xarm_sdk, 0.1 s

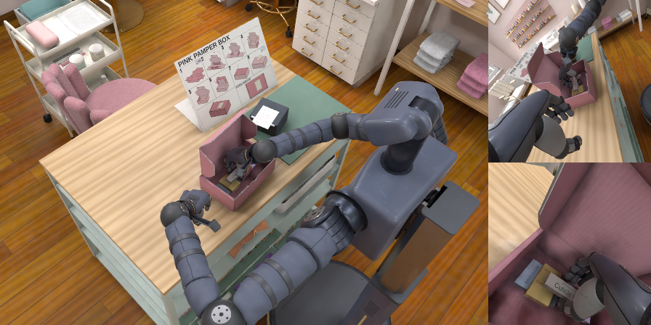R 523 81 891, 0 0 -100, 99 10 0, 35, tips 15 22 124, 21 71 125, 4 72 125, -12 73 122, -27 74 110. L 412 334 1033, 4 -8 -100, -43 90 -9, 37, tips 15 -21 124, 21 -73 125, 4 -73 125, -12 -73 121, -27 -75 109. Base. Camera -128 748 2233, 40 -43 -81, -71 -71 3
right.set_servo_cartesian([523.4, 81.0, 891.3, -179.9, 0.0, 95.8])
right.set_gripper_position(310)
right.move_thumb(15.3, 21.6, 124.2)
right.move_index(21.1, 71.5, 125.3)
right.move_middle(3.9, 71.8, 125.2)
right.move_ring(-12.4, 72.9, 122.1)
right.move_little(-27.4, 74.0, 109.6)
left.set_servo_cartesian([412.2, 334.4, 1032.8, -174.9, -0.1, -154.4])
left.set_gripper_position(325)
left.move_thumb(15.1, -21.2, 124.4)
left.move_index(20.7, -72.8, 125.4)
left.move_middle(4.2, -72.9, 124.8)
left.move_ring(-12.3, -72.7, 121.1)
left.move_little(-27.5, -74.9, 109.3)
base.move(0.0, 0.0, 0.0)

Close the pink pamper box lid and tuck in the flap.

right.set_servo_cartesian([522.8, 80.5, 915.2, -179.9, 0.0, 95.8])
right.set_gripper_position(309)
right.move_thumb(15.0, 21.0, 124.2)
right.move_index(21.1, 71.4, 125.2)
right.move_middle(3.9, 71.5, 125.1)
right.move_ring(-12.3, 72.4, 122.0)
right.move_little(-27.4, 73.5, 109.6)
left.set_servo_cartesian([411.9, 334.2, 1033.1, -174.9, -0.1, -154.4])
left.set_gripper_position(328)
left.move_thumb(14.9, -20.8, 124.3)
left.move_ring(-12.3, -72.6, 121.1)
left.move_little(-27.6, -75.1, 109.3)
